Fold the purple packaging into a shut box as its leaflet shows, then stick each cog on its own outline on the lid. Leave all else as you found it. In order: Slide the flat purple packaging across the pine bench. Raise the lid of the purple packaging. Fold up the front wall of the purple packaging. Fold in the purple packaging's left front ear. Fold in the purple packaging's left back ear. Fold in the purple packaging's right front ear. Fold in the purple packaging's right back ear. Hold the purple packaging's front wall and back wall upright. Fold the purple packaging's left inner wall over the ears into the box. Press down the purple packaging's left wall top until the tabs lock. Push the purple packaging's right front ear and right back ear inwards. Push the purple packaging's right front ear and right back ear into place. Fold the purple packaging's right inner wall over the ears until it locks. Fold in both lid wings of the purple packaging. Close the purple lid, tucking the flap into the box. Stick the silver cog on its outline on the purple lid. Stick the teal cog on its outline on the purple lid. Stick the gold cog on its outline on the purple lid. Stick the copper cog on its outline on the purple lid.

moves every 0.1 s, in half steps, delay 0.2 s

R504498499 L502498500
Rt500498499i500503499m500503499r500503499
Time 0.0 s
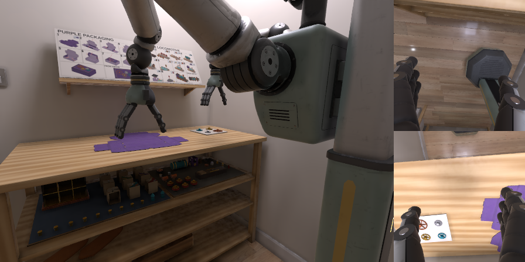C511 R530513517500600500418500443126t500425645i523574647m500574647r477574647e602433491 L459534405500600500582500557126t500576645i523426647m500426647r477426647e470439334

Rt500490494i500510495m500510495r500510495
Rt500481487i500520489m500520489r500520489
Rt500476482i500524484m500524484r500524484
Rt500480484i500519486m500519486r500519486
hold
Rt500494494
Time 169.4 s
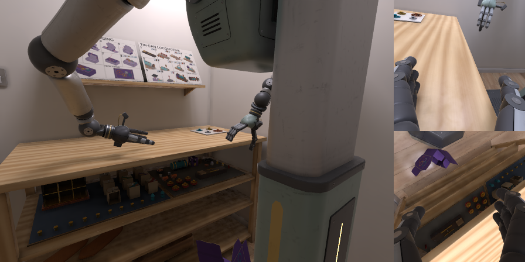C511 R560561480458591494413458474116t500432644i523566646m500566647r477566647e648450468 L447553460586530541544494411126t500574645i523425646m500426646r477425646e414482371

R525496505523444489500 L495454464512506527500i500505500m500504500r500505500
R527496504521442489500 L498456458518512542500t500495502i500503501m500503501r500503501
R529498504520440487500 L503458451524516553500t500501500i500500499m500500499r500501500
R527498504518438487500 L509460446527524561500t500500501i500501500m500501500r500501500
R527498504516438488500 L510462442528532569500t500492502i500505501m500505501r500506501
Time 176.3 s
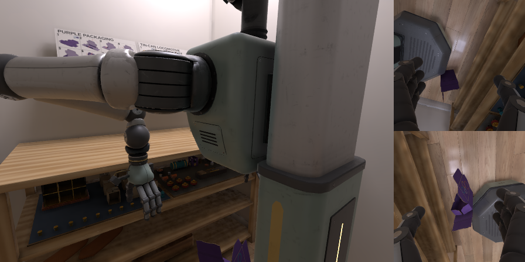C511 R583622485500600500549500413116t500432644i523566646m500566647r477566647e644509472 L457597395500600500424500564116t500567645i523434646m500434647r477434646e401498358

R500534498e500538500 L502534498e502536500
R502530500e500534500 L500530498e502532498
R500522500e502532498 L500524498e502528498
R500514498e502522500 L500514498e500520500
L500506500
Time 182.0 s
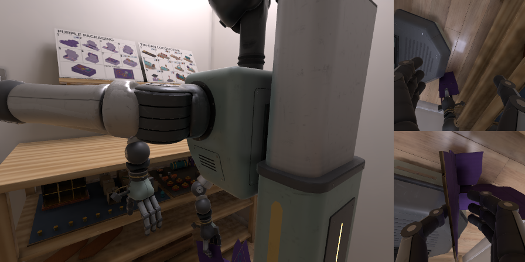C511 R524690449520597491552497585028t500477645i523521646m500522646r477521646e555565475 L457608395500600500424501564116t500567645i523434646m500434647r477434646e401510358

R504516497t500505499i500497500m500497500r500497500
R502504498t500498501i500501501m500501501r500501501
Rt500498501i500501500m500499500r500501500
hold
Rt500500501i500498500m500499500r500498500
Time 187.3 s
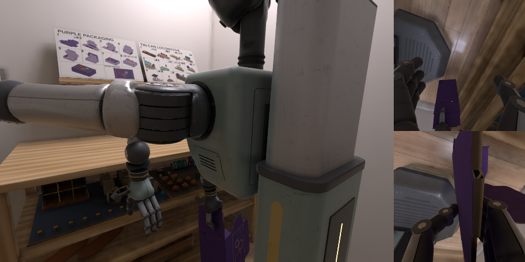C511 R526654451512599494558498581000t500492644i523507646m500507646r477506647e568545490 L457609395500600500424501564116t500567645i523434646m500434647r477434646e401510358

R510426501503506506500
R510424501503506508500
R510424503503506506500e524448515
R510426503503506506500e510434511
R508428503503506506500m500490495r500486493e512430510
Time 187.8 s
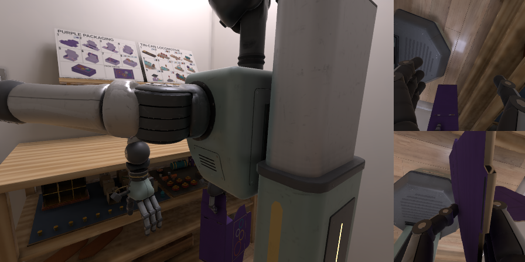C511 R528634452505600497563499578000t500492644i523508646m500507646r477506647e577534494 L457609395500600500424501564116t500567645i523434646m500434647r477434646e401510358

R508434503503504506500
R508444501503504504500e515452506
R506468499e502468502
hold
R500498500t500518491i500489495
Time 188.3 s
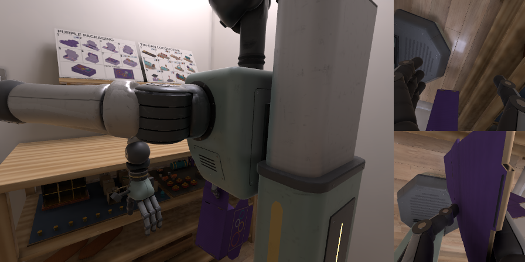C511 R530617452499600500566500575000t500492644i523508646m500507646r477506647e581518496 L457608395500600500424500564116t500567645i523434646m500434647r477434646e401510358

hold
L502498498
R502494498 L502494498
R502488498e502488500 L500486498e502488500
R500478500e500480502 L500478500e500478502
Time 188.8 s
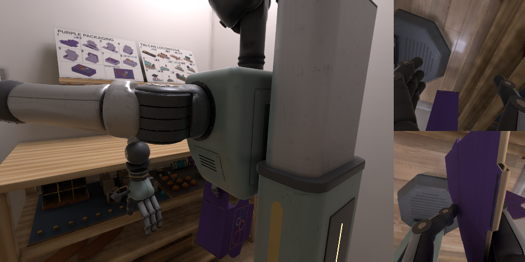C511 R530616452500600500566500575000t500492644i523508646m500507646r477506647e581516496 L457608395500600500424501564116t500567645i523434646m500434647r477434646e401511358

R500470500e500470500 L502472500e500472502
R502464498e500464500 L502464498e500466502
R500456498e500456500 L502456498e500456502
R500450500e500450500 L502450498e500450502
R502444500e502446500 L500444500e500448500
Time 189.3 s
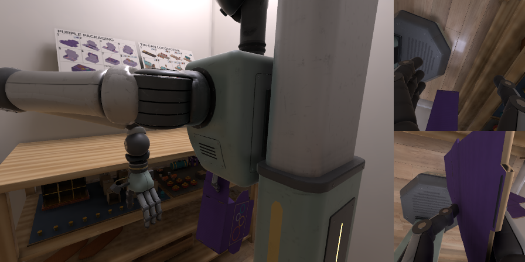C511 R530608452500600500566500575000t500492644i523508646m500507646r477506647e581509496 L457601395500600500424501564116t500567645i523434646m500434647r477434646e401504358

R502440498e504446499 L500440500e500448498
R502448498e502452500 L502448498e500454500
R502452498e502454500 L502452500e500454502
R502456498e500456500 L502456500e500456502
R500456500e500456500 L502456498e500458502
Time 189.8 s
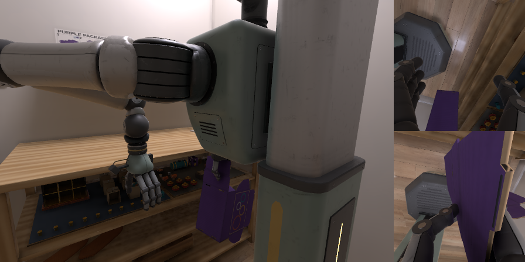C511 R530594452500600500566500575000t500492644i523508646m500507646r477506647e581495496 L457586395500600500423500564116t500567645i523434646m500434647r477434646e401490358

R500454500e500456500 L502454498e500456500
R502454498e502454500 L500454500e500456500
R502454498e502454500 L500454500e500456500
R502452498e500454500 L502454498e500456502
R502452498e500454500 L502454498e500456502
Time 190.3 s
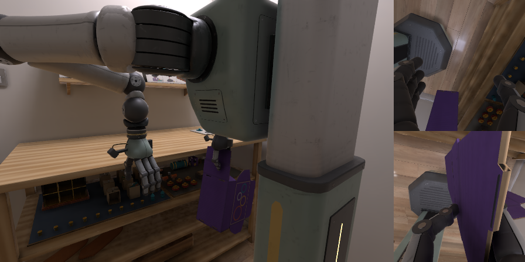C511 R531582452500600500566500575000t500492644i523508646m500507646r477506647e581483496 L457574395500600500424500564116t500567645i523434646m500434647r477434646e401477358

R500454498e500454500 L502454498e500456502
R500456500e502456500 L502454500e500456502
R502454500e502454500 L502452500e500454500
R502452500e502454500 L502454500e500454500
R502458498e502460500 L502460498e500462500
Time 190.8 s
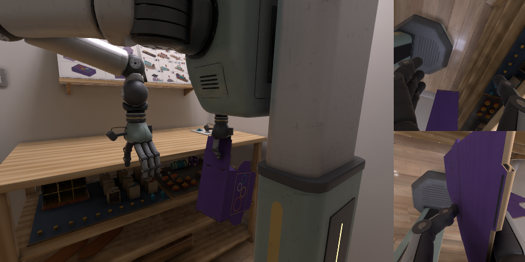C511 R530569452500600500566500575000t500492644i523508646m500507646r477506647e581471496 L457561395500600500424501564116t500567645i523434646m500434647r477434646e401465358

R502458498e500460500 L502458498e500462500
R500456498e500456500 L500456498e500458500
R500454498t500517492r500486493e500456500 L502454498e500454502
R502452498e502454500 L502452500e500454502
R502456500e502454500 L502456500e500456502
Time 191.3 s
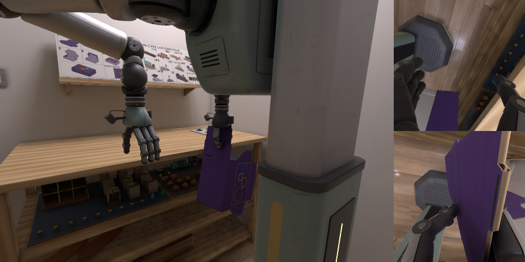C511 R530557452500600500566500575000t500492644i523508646m500507646r477506647e581459496 L457549395500600500424501564116t500567645i523434646m500434647r477434646e401453358

R502458500e502456500 L502458498e500458502
R502462498e500460500 L502462498e500462502
R502468498e500468500 L502470498e500466502
R500476498e498476502 L502478500
R500486500 L500486500
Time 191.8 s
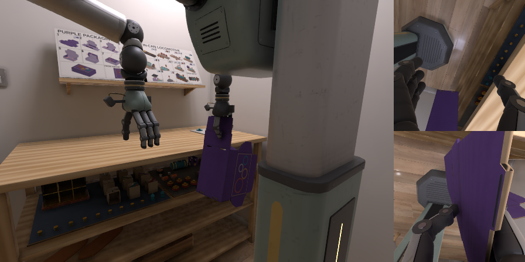C511 R530546452500600500566500575000t500492644i523508646m500507646r477506647e581447496 L457538395500600500424500565116t500567645i523434646m500434647r477434646e401441358

Re502494500 Le502494500
hold
hold
hold
hold
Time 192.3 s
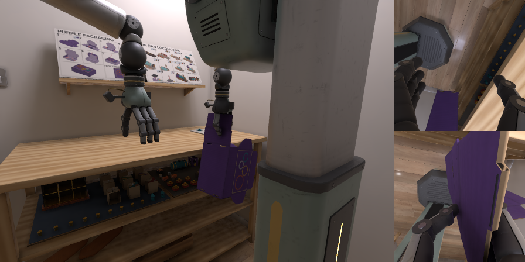C511 R530544452500600500566500575000t500492645i523508646m500507646r477506647e581444496 L457536395500600500424501564116t500567645i523434646m500434647r477434646e401438358

R502464500e504468499 Le500498500
R504432501e506426499
R504414501e514418496
R504406501e521412491
R505402503500502500500e526404482
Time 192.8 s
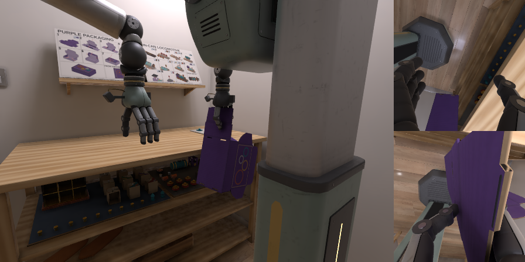C511 R531535453499600500566500575000t500492645i523508646m500507646r477506647e581436496 L457536395500600500424501564116t500567645i523434646m500434647r477434646e401437358

R505404505e533414479
R505420505e532448483
R503440504e524496497
R501448504e520542511 L502498500
R501438508500504498500e519524507
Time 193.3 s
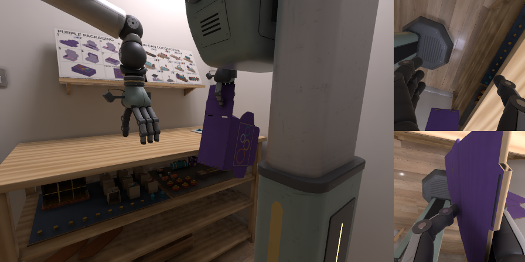C511 R532511454499600500567500574000t500492645i523508646m500507646r477506647e589415492 L457536395500600500424501564116t500567645i523434646m500434647r477434646e401437358

R502418516500506498500e528454482
R499400522500508500500e539406460
R496396527500510500500e540400452
R495406533500512500500e531414449
R491422540500516500500e520430453
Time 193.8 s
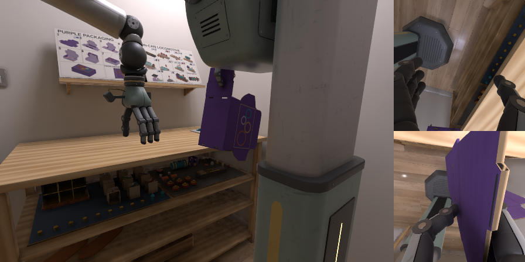C511 R531489459499600500570501571000t500492645i523508646m500507646r477506647e597409489 L457536395500600500424501564116t500567645i523434646m500434647r477434646e401437358

R488444542500520498500e507446463
R484470543500522500500e494462475
R482484545502528500500e485470482
R479488551502536500500e477470483
R476490556502544500500e472474486
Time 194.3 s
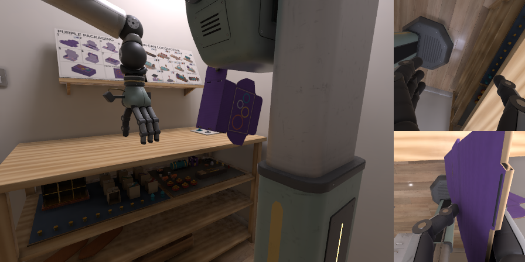C511 R528474470499600499582501557000t500492645i523508646m500507646r477506647e603391477 L457536395500600500424500564116t500567645i523434646m500434647r477434646e401437358

R474490558502550500500e465486497
R472492559502554500500e462498505
R472494559502558500500e461504510
R473494552502558500500e461506510
R476496546502558500500t500516492i500488494r500485492e465508509
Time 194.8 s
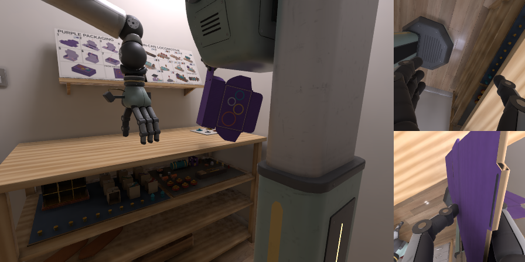C511 R521472486500600500599500515000t500492645i523508646m500507646r477506647e595386475 L457536395500600500424501564116t500567645i523434646m500434647r477434646e401437358

R483498535500556500500e468502504
R487496524500554500500e473492496
R488496516502550500500e475494495
R487498510502550500500e476502501
R485498508500550500500
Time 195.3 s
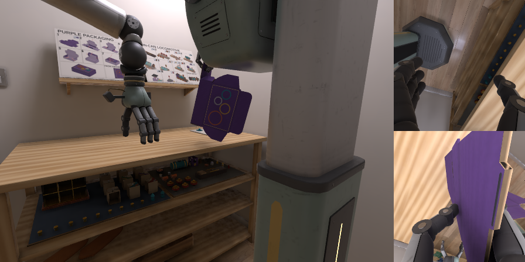C511 R515471497500600500592500462000t500492645i523508646m500507646r477506646e587387476 L457536395500600500424500564116t500567645i523434646m500434647r477434646e401437358

R485498506498550498500
R484500504495550497500e467496497
R482498501496550499500e467492493
R481496497496550499500
R481498497495548497500
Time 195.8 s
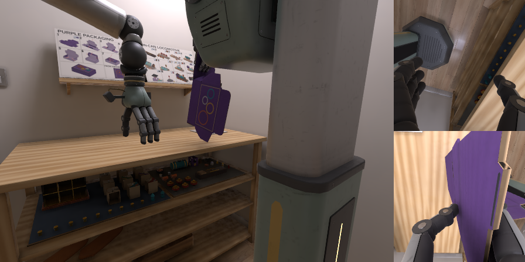C511 R510471499501600497564497423000t500492645i523508646m500507646r477506646e581387477 L457536395500600500424501564116t500567645i523434646m500434647r477434646e401437358

R481500495495548497500e468506503
R481498493497548496500e473498494
R482498488497548496500e477500497
R480498485496548499500e480510505
R477500481494550501500e485516510
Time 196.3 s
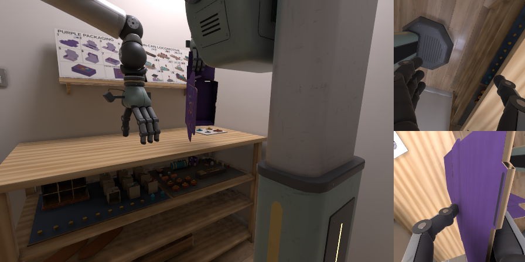C511 R504471498502600493523493403000t500492645i523508646m500507646r477506646e574387476 L457536395500600500424501564116t500567645i523434646m500434647r477434646e401437358

R472502476490550503500e491512507
R466502471489550506500e495512509
R461506465485552508500e501524518
R456506462481552509500
R454508460479548509500
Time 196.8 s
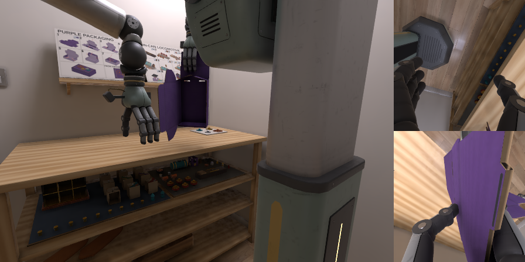C511 R495472491495599485476484404000t500492645i523508646m500507646r477506646e572390478 L457536395500600500424500564116t500567645i523434646m500434647r477434646e401437358

R452508460477544511500
R452508460477538511500
R452508460479534511500
R452510460479528511500
R452510462482524513500
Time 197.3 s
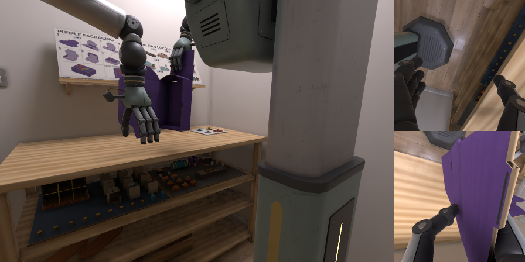C511 R481474481477593471443463427000t500492645i523508646m500507646r477506646e573401485 L457536395500600500424501564116t500567645i523434646m500434647r477434646e401437358

R451510465484522516500
R449512465486520518500
R448514463486518518500
R448514463489516520500
R451514465489516520500
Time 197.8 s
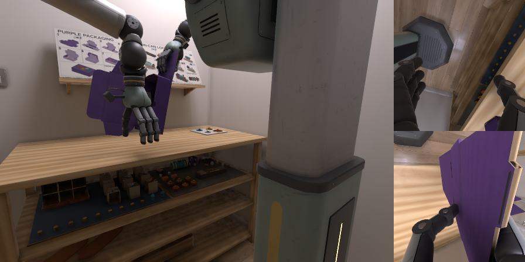C511 R466478471458584465435446447000t500492645i523508646m500507646r477506646e573414491 L457536395500600500424501564116t500567645i523434646m500434647r477434646e401437358

R453512466488516518500
R457510470490514516500
R468506476492510513500
R486502488
hold
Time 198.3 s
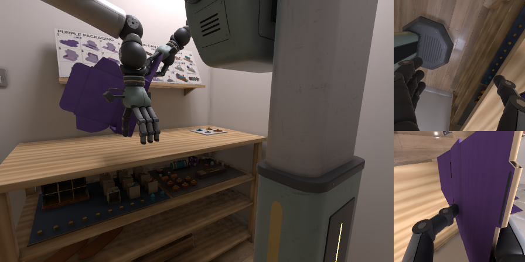C511 R452481462442573464438431462000t500492645i523508646m500507646r477506646e571426494 L457536395500600500424501564116t500567645i523434646m500434647r477434646e401437358

hold
hold
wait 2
R504498497
hold
hold
